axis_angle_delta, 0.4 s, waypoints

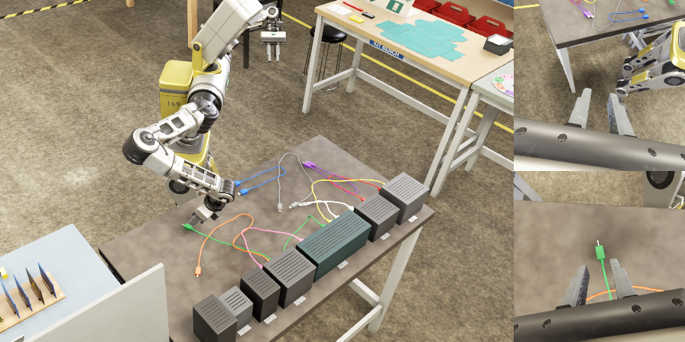R 65 -422 77, -45 22 -86, 44 90 0, 33. L 278 457 230, 13 -69 -71, -98 -18 -1, 26. Base. Camera 244 -1568 1289, 0 76 -65, 100 6 8

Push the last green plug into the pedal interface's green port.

right position: -0.7 0.4 -2.1; rotation: -0.50 -0.86 -0.04 0.5
left position: 0.0 0.0 0.0
base: 0.0 0.0 0.0
